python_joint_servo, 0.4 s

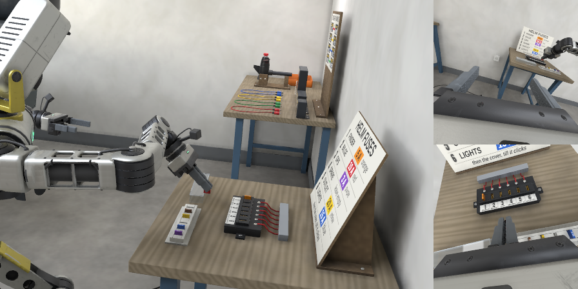R joints 94 26 -89 99 -131 98 95, 561 -133 80, 64 -32 -70, -45 -89 0, 4. L joints -28 16 79 128 118 -81 136, 253 411 104, 89 -45 -7, -44 -89 8, 110. Torso joints 221. Base. Camera 172 -1259 572, 33 90 -30, 95 -32 7
right.servo_j([1.647, 0.456, -1.561, 1.729, -2.288, 1.716, 1.666])
right.gripper.move(0.004)
left.servo_j([-0.486, 0.286, 1.373, 2.238, 2.063, -1.407, 2.378])
left.gripper.move(0.110)
torso.move(0.221)
base.move(0.000, 0.000, 0.000)

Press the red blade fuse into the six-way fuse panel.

right.servo_j([1.640, 0.389, -1.563, 1.438, -2.314, 1.561, 1.503])
right.gripper.move(0.000)
